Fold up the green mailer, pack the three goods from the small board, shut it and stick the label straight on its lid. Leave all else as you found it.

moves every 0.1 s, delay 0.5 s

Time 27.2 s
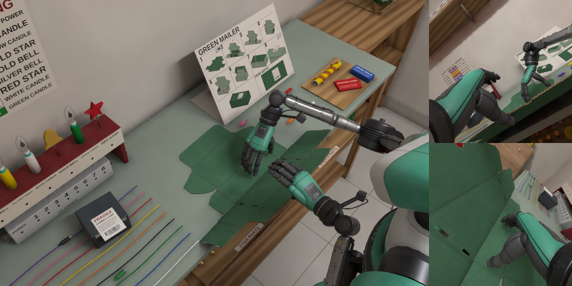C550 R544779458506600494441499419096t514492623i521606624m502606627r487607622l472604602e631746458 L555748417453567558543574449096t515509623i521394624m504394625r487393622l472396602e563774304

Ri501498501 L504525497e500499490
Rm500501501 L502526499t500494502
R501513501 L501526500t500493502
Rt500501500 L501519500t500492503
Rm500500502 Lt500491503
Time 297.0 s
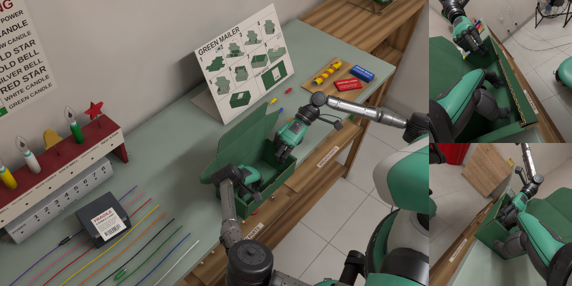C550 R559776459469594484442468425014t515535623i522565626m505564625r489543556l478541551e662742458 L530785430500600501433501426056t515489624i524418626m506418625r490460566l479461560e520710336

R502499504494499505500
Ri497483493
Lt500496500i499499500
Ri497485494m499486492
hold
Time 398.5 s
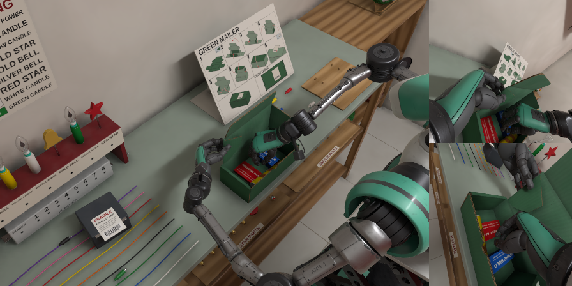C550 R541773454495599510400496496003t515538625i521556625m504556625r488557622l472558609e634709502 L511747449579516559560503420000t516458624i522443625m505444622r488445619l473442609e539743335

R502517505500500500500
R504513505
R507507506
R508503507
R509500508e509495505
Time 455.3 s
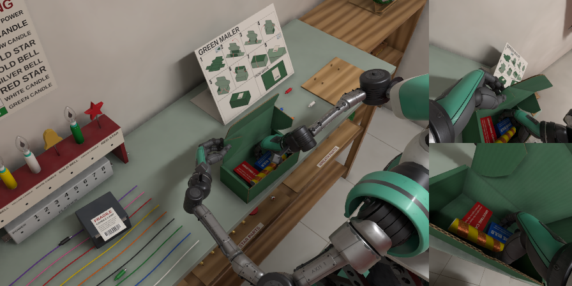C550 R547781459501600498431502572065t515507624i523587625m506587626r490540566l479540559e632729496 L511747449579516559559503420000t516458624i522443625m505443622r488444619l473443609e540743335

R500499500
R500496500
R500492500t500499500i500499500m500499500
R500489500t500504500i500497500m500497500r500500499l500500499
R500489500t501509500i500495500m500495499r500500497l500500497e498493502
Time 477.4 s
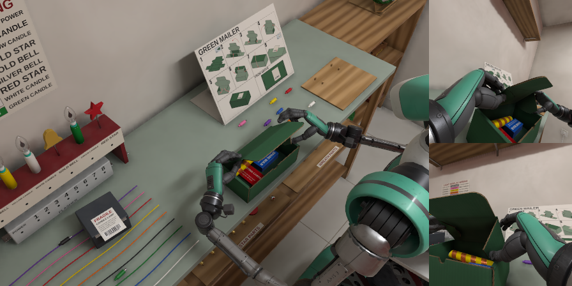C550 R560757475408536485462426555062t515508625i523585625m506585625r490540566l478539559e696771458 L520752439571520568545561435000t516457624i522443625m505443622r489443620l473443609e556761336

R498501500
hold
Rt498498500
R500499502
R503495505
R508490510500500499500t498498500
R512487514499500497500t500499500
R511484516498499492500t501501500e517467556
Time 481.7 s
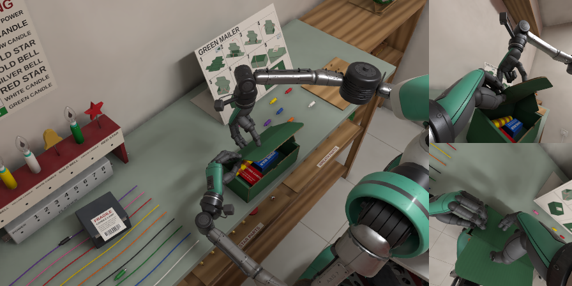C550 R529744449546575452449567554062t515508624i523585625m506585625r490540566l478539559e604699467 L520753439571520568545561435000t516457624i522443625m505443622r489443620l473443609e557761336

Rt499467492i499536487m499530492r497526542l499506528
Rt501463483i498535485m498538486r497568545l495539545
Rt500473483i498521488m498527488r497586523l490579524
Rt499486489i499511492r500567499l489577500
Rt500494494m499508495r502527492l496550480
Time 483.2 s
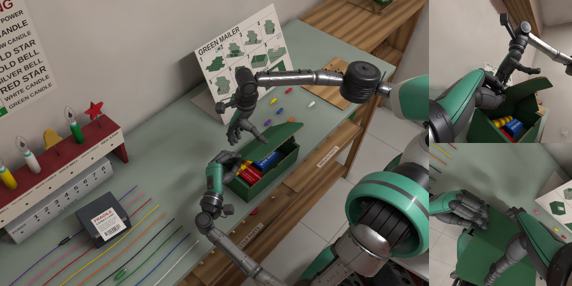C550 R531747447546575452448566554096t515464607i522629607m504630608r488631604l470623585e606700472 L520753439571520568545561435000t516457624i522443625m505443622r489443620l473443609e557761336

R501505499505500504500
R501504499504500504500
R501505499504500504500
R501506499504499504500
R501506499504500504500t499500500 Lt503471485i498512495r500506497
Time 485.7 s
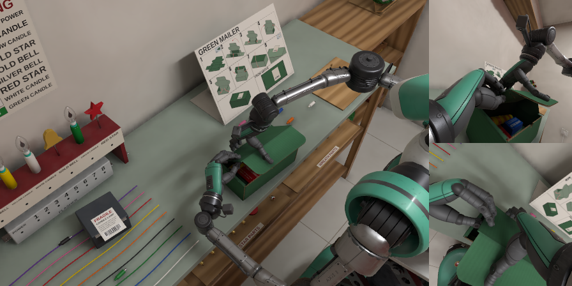C550 R532758445528591469439541567096t514463606i522629607m504630608r488631604l470623586e612700481 L520753440571520568545561435000t513459624i520445624m505443622r488441620l473443609e556761336

R500502500501501501500i500492507m500491507r500491507l502491509
R500503500502502502500t500501500i500488510m500488510r500487510l501488511
R501503499504501503500i500487510m500487510r500487509l500489509
R501503499504501503500t501500500i499486509m500486509r500488508l500495504
R501503499504500503500t500501501i499488507m500487507l499500500e501504502 Lt507469484i501508496r500505498
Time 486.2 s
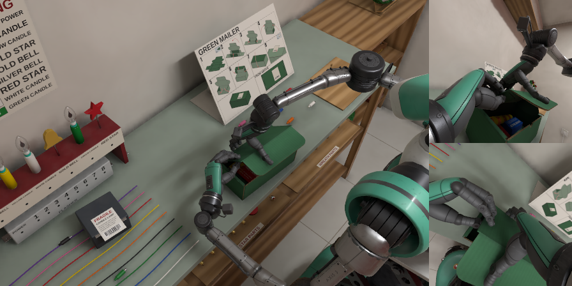C550 R532758446527592470438540568096t515464606i522629607m504630608r488631604l470623586e612700481 L520753440571520568545561435000t513459624i519445624m505443622r488440619l473443609e556761337

R501504499504500503500t500506505i499496501m500497499r500497502l500504497
R501504498504500503500i500499499e501508502
R501503498503500503500e501507502
R501503499504500503500 L500498500
R501502500504500503500
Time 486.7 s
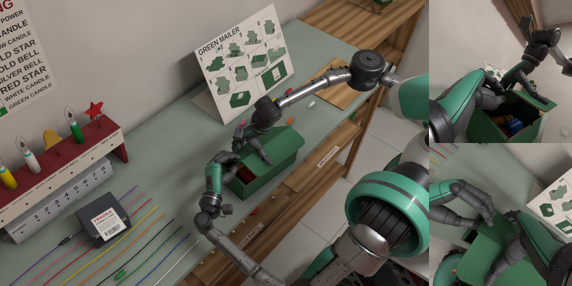C550 R531758446523594474438535571096t515463605i521619617m504621618r488617616l472607601e612700482 L520753440571520568545561435000t513459624i519445624m505443622r488441619l473443609e556761336

R501501500504500503500 Lt507469484i499508497
R501501500504500504500 Lt508469484
R501501501505500504500
R501502501505500504500e500505501
R500501501504500503500
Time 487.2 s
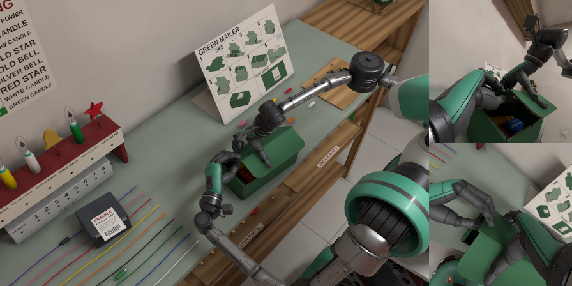C550 R531758446518596479437528572096t515465608i521615618m504618617r487614617l472609599e613702482 L520753440571520568545561435000t514459624i521445624m505443622r488441619l473443609e556761336

R500502500503500503500e501508501
R500502501503500502500
Li500507497
hold
Lt509469484
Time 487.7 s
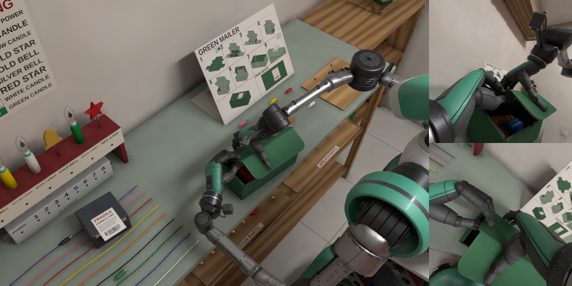C550 R531758447513598485436520574096t515466608i521615618m504618617r488614617l472609599e613702483 L520753440571520568545561435000t513459624i520445624m505443622r488440620l473443609e556761336

hold
hold
hold
Lm499508495
hold
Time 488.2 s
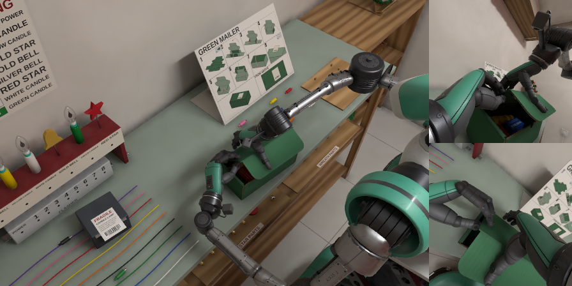C550 R531758447511599487435517574096t515466608i521615618m504618617r488614617l472610599e613703483 L520753440571520568545561435000t514459624i520445624m505443622r488440620l473443609e556761337

hold
Lm500509495
hold
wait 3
Lt510469484
hold
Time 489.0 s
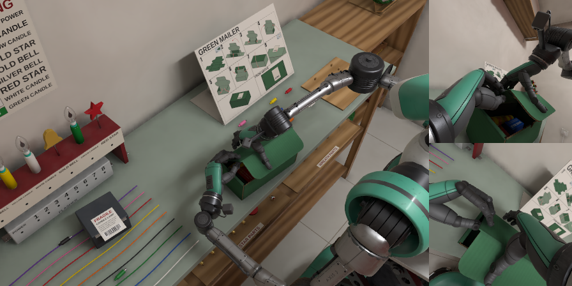C550 R531758447511599488435517574096t515466608i521615618m504618617r488614617l472610599e613703483 L520753440571520568545561435000t513459624i520445624m504442622r488440619l473443609e556761336

hold
hold
hold
hold
hold
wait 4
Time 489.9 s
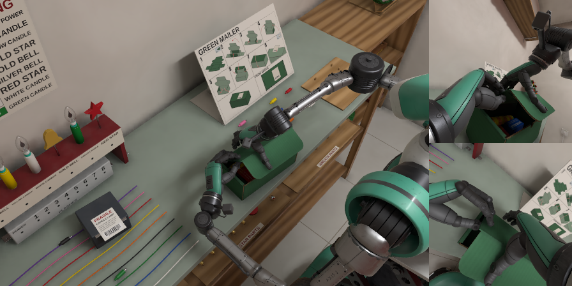C550 R531758447511599488435516574096t515466608i521615618m504618617r488614617l472610599e613703483 L520753440571520568545561435000t514459624i520445624m504442622r488440619l473443609e556761336

hold
hold
hold
hold
hold
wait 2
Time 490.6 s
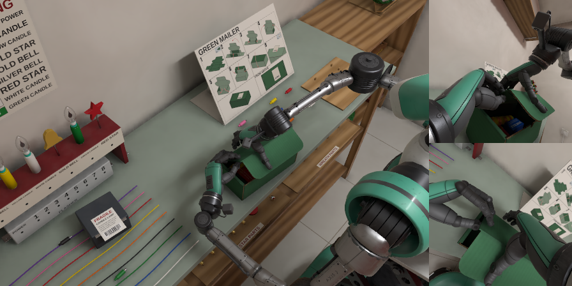C550 R531758447511599488435516574096t515466608i521615618m504618617r488614617l472610599e613703483 L520753440571520568545561435000t514459624i520445624m504442622r488440619l473443609e556761336

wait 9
Lt511468484m501510495
hold
hold
hold
hold
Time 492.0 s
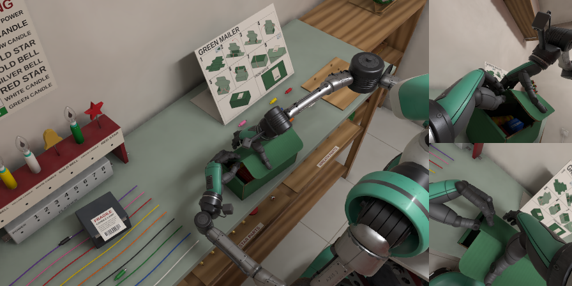C550 R531758447511599488435516574096t515467608i521615618m504618617r488614617l472610599e613703483 L520753440571520568545561435000t514459624i520445624m504442622r488440619l473443609e556761336

hold
hold
hold
hold
hold
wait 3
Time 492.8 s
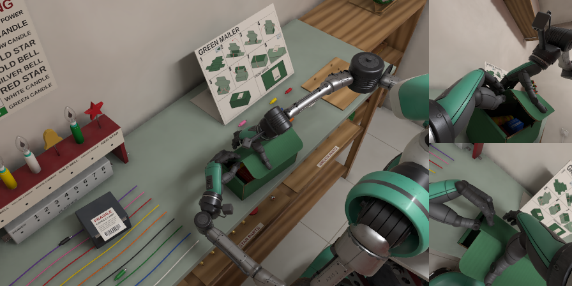C550 R531758447511599488435516574096t515467608i521615618m504618617r488614617l472610599e613703483 L520753440571520568545561435000t514458624i520445624m505442622r488440619l473443609e556761336

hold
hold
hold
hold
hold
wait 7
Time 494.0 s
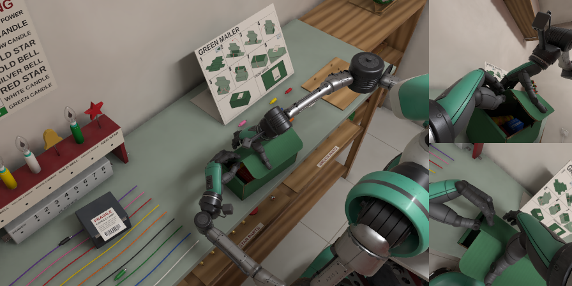C550 R531758447511599488435516574096t515467609i521615618m504618617r488614617l472610599e613703483 L520753440571520568545561435000t514458624i520445624m505442622r488440619l473443609e556761336

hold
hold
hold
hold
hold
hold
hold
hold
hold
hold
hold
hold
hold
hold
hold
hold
Lt511468483i500507498r500505498
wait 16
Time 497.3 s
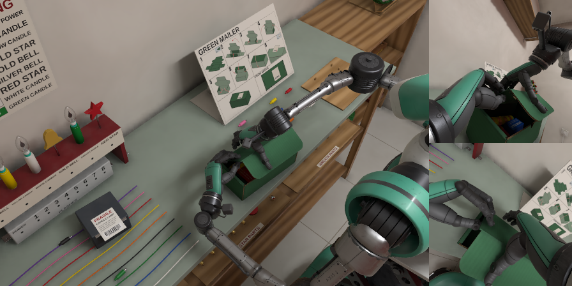C550 R531758447511599488435516574096t515467609i521615618m504618617r488614617l472610599e613703483 L520753440571520568545561435000t515458624i521445625m505442622r488440619l473443609e556761336

hold
hold
hold
hold
hold
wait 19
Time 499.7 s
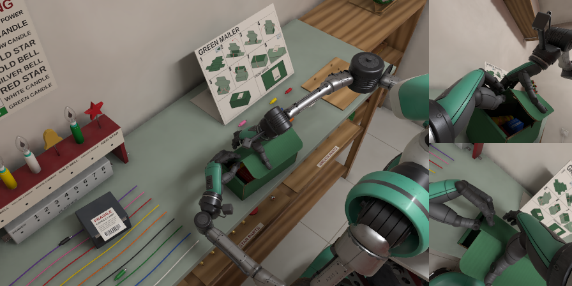C550 R531758447511599488435516574096t515467609i521615618m504618617r488614617l472610599e613703483 L520753440571520568545561435000t515458624i521444625m505442622r488440619l473443609e556761336

hold
hold
hold
hold
hold
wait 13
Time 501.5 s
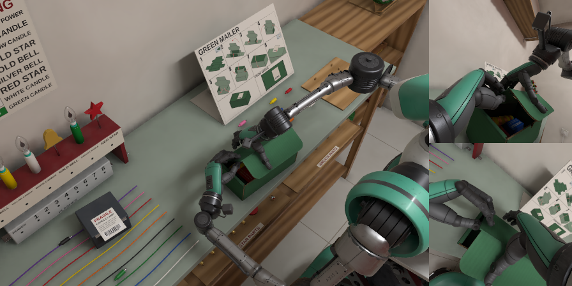C550 R531758447511599488435516574096t515467609i521615618m504618617r488614617l472610599e613703483 L520753440571520568545561435000t515458624i521444625m505442622r488440619l473443609e556761336

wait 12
R500503501502501502500
R499505503503501503500
R499505504504502503500
R499505504505502503500
R498503504507501505500e500506500
R498501504508500507500e500510501
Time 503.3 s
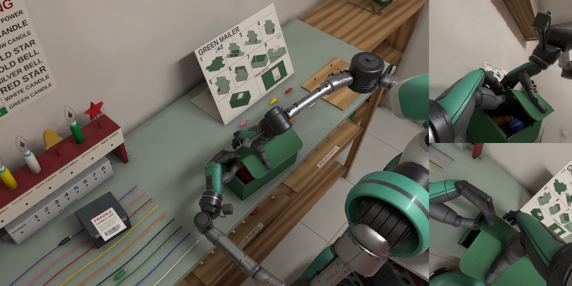C550 R531758447511599488435516574096t515467609i521615618m504618617r488614617l472610599e613703483 L520753440571520568545561435000t515458624i521444625m505442622r488440619l473443609e556761336

R498500505509501508500e501508501
R498499505510501508500e500507500
R498498504510500507500e500509499
R498499503509500507500
R497497504509500507500
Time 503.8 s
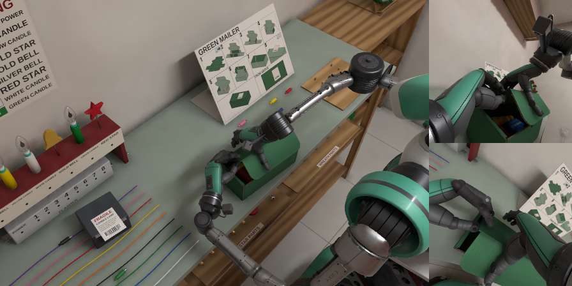C550 R530759448505600494436508576096t515467609i521615618m504618617r488614617l472610599e613704483 L520753440571520568545561435000t515458624i521444625m505442622r488440619l473443609e556761337

R498498504510500508500e499504499 Li500509497
R498497503510500508500e500510499
R498498503509501507500e500514498
R498498503506501505500
hold
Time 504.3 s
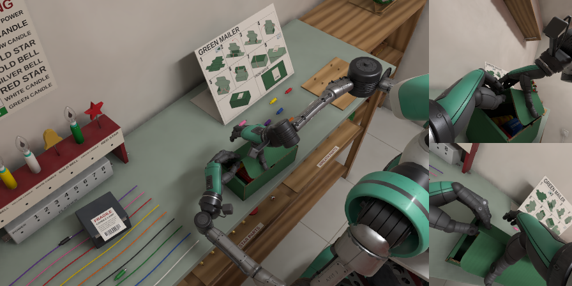C550 R528757451492599509436487576096t514466608i521615618m504618617r488614617l472610599e613707483 L520753440571520568545561435000t515458624i521444625m505442622r488441619l473443609e556761336

hold
hold
hold
hold
hold
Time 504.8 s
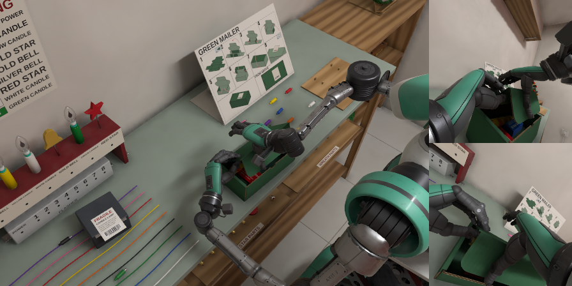C550 R527755452482596521439472574096t514467608i521615618m504618617r488614617l472610599e613711483 L519753440571520568545561435000t516457624i521443625m505442622r488441619l473443609e556761336

hold
hold
Lt508469483i499510496r500503499
hold
hold
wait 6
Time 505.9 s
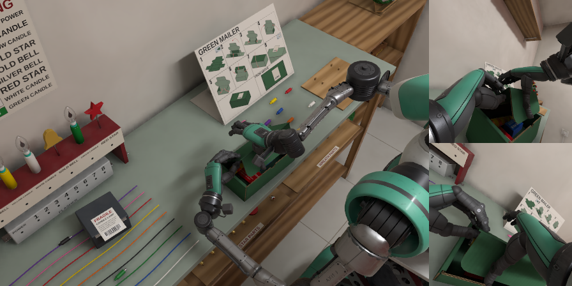C550 R527755452481596522439471574096t514467608i521615618m504618617r488614617l472610599e613711483 L520753440571520568545561435000t515457624i521443625m505442622r487441619l473443609e556761336

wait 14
Lt507470484i499511496
hold
hold
hold
hold
hold
hold
hold
hold
hold
hold
hold
hold
R499500502503499502500e500504500
R498498502506498505500
R497497502508498506500e501507500
R496496502508498507500
R497496502507498507500e501507499
R497496502507498506500e501507500
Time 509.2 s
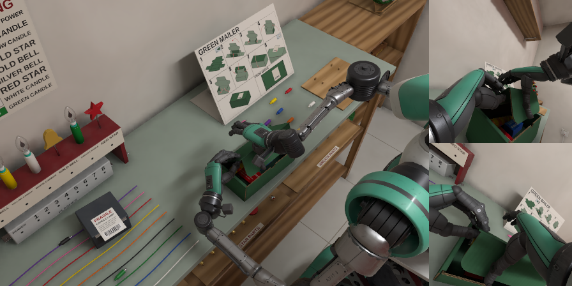C550 R527755452481596522439471574096t514467609i521615618m504618617r488614617l472610599e613711483 L520753440571520568545561435000t515457624i521443625m505442622r487441619l473443609e556761336

R498499502506500505500e501509499 L502501499500500501500i500512495r500502499
R499502501506500504500 L502503498501500502500
R500503500505500504500e501510498 L503505497502500502500
R501504500504500504500 L504506497503500502500
R501505500504501504500e501514497 L504507496503500503500
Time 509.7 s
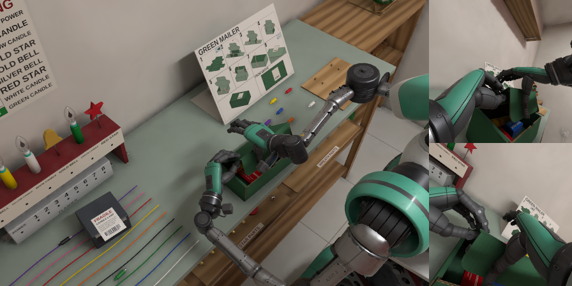C550 R525753453471590532439457567096t514467608i521615618m504618617r488614617l472610599e614714483 L519753440571520568545561435000t515457624i521443625m505442622r487441619l473443609e556761336

R501505500504501504500e501513497 L504507497503501503500
R501505500504501503500e501513497 L503507497503501503500
R501504500e502510498 L503506498503501502500
R500504501502501501500e502510498 L503506498
R499503501e502509498 L502505498501500501500
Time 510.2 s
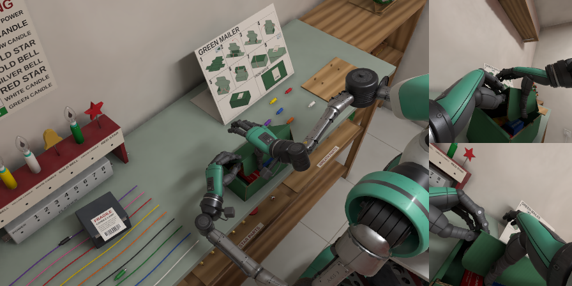C550 R525753452464585538442448562096t514466608i521615618m504618617r488614617l472610599e614718483 L520754439569520569543565438000t515457624i522443625m505442622r487441619l473443609e558762337

R499502502 L502505499t506471484m500512494l500502499
hold
hold
hold
hold
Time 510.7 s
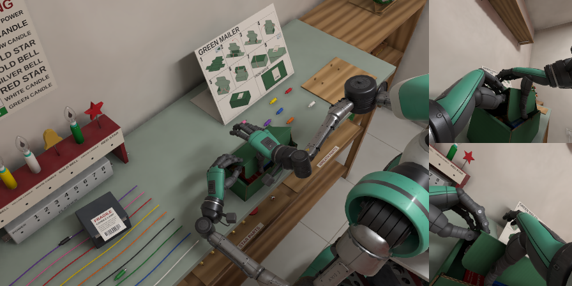C550 R526755451461582542444443560096t514466608i521615618m504618617r488614617l472610599e615723481 L521756438569520570540570441000t515457624i522443625m505441622r487440619l473442609e559763338

hold
hold
hold
hold
hold
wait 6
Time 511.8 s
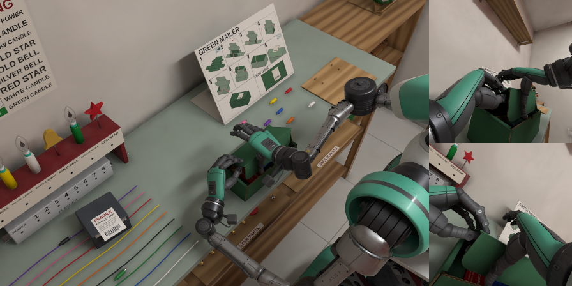C550 R526756451461582542444443560096t514466608i521615618m504618617r488614617l472610599e615725481 L522756437568520570539572442000t515456624i522443625m505441622r487440619l473444608e560764338

hold
Lt506471485i498513495
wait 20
Lt506472485i499514494r501503500
hold
hold
hold
hold
Lt506472486r500504499l500501500
hold
hold
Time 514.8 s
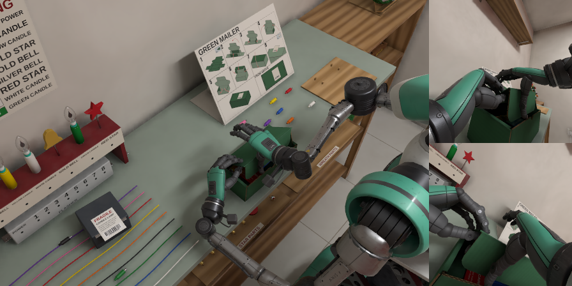C550 R526756451461582542444443560096t514466608i521615618m504618617r488614617l472610599e615725481 L522756437568520570539572442000t515457624i520443625m505441622r487440620l472445609e560764338

hold
R498500502501499501500 L501504499499501500500
R498500501501498502500e503507501 L501506499500501501500
R499500500502499502500e504510500 L502506499501501501500
R500500500e503510498 L502507499502500501500
R500499500502500502500e502508498 L502507499502500502500
R500498500e502508498 L502507498501501502500
R501498500501501501500e502509497 L502507499500501501500
R501498500e502508497 L501507499500501500500
hold
Rt500503502i500499501m500499501r500499501l500500499 L501505500
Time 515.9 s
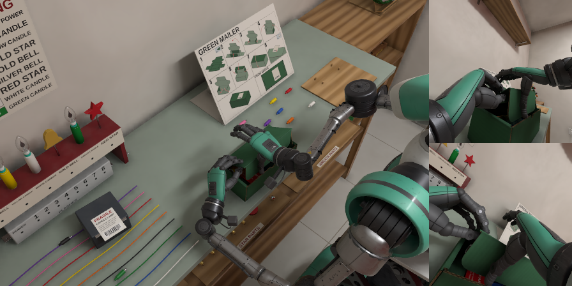C550 R526756450458580543444440558096t514466608i521615618m504618617r488614617l472610599e617729481 L522757437568519571537575445000t515456624i520443625m505441622r487439620l472445609e561765339

hold
hold
hold
Rt500504503i500499501m500499501l499502498
Rr500499500
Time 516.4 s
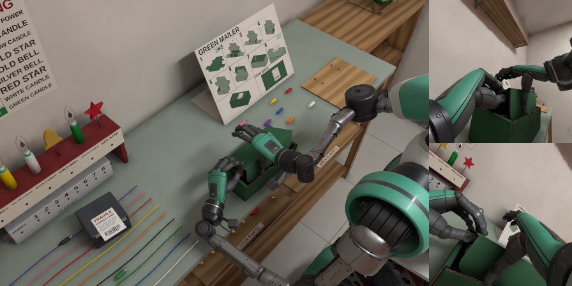C550 R527755450457579544445439557096t515466609i521615618m504618617r488614617l472610599e618732480 L522758437568520571534577446000t515456624i520443625m505441622r487439620l472444609e561765340

hold
Ri500499500m500499500
Li500513495r501505498l500502500
hold
R498500502
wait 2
Rt501503502
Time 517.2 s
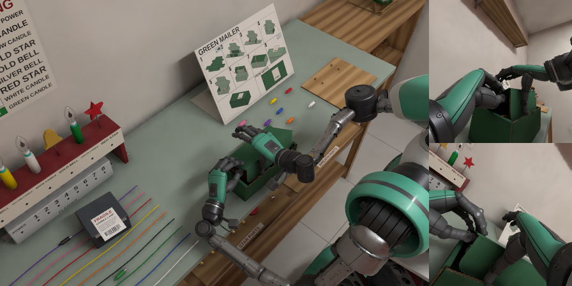C550 R527755450457579544445439557096t514467609i521613620m504616619r488612618l473606601e617732480 L522758437567520571534577446000t515457624i520443625m505441622r487439620l472445609e561765340

hold
hold
hold
hold
hold
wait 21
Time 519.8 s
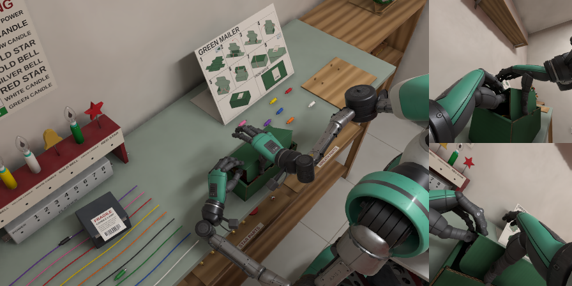C550 R527755450457579544445439557096t515468611i521613619m504616619r488612618l472607600e617732480 L522758437567520571534577446000t515457624i521443625m505441622r488440620l473445609e561765340

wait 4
Lt505472486i500512495r500504499l501502499
hold
hold
Li499511496l501503499
hold
Li498512496r500505498l500499501
R500499501r500501500
R502499499t500503502i500503498m500502499r500504498l500504497
R505498495t500503503i500507496m500505498r500508495l499508493
R510497491500500499500i500508496m500505497r500508494l500508493
R516498489498499497500i500506497r500506495
R523501492493498492500t500502501l499506495
R527504497488497488500l499504497 L500502501
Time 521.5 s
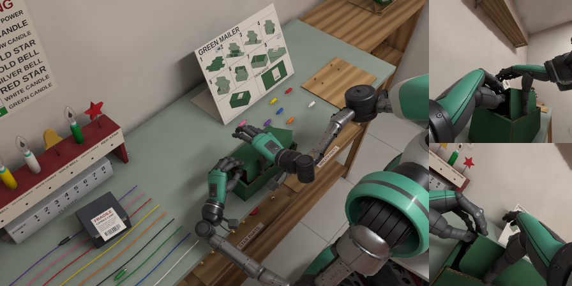C550 R528755449457579544445439557096t515468611i521613619m504616619r488612618l472608600e617732480 L522758437568519571534577446000t515456624i521443625m505441622r487439620l473447609e561765340

R528506501486497486500t500501500r500501500l499504497 L500501501
R527507502487497486500e516506514
R527507502487497486500l500501499
R525507501488497488500
R521509499492498491500
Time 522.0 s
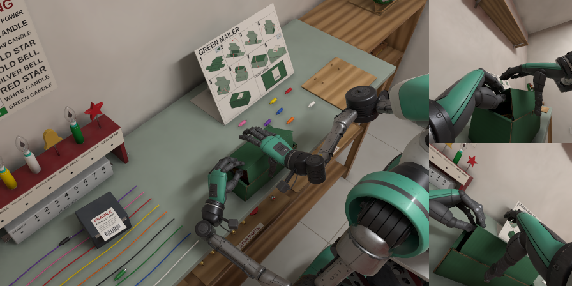C550 R536755445462584538440446560096t515472614i521621615m504621616r488621612l472615594e619733481 L522758437568520571534577446000t514457624i521443625m505441622r487439620l473446609e561765340

R514508498496500495500
R507505498
R502502499499500499500
hold
Ri500497501
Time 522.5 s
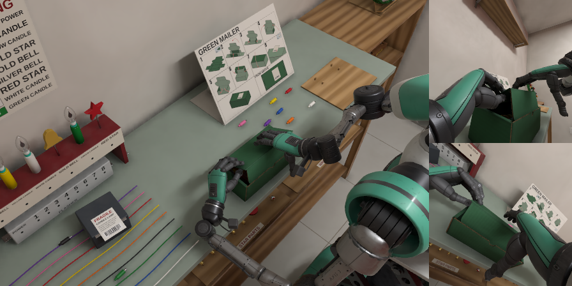C550 R550759445481597516428475565096t514473614i521621615m504621616r487622612l472617592e627738487 L522758437568520571534577446000t514457624i521443625m505441622r487439620l473447609e561765340

Lt504476488i500510496m500511495r500503499l500499500
Lt502489496i500504498m500505498r500501500
Ri500497502m499497502 L500501500t500501500i500499500m500499500r500499500
Ri500496502 Lt500501500
Lt500501500i500498500m500498500r500498500l500498500
Rm500497501 L500501500500500500500t500501499i500498500m500498500r500498500l500497500
Lt501503499i500495500m500495500r500495500l500494500
